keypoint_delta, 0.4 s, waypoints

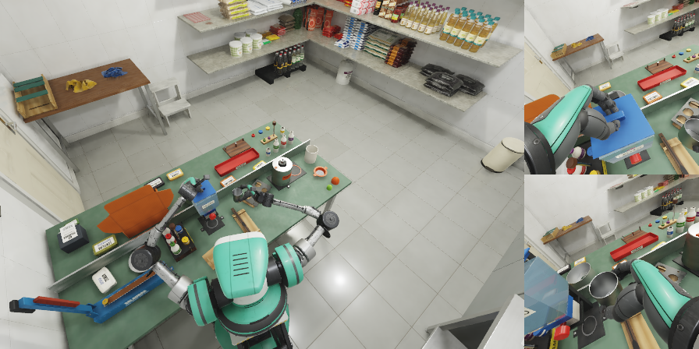R -133 1146 796, -83 56 -2, 0 4 100, 51, tips 15 13 124, 24 78 125, 6 79 125, -10 43 56, -22 42 51. L -317 1009 741, 24 93 27, 59 8 -80, 11, tips 15 -34 124, 24 -59 125, 7 -60 125, -10 -43 56, -22 -42 51. Base. Camera 2216, 0 77 64, 100 -1 0

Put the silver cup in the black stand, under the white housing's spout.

R463594492509499487493497455t502527495i499488498m501486496r500500500l501499501 L505506498493498510505500492t502483494i498509497m499508497r500500500l500500500 B500500500
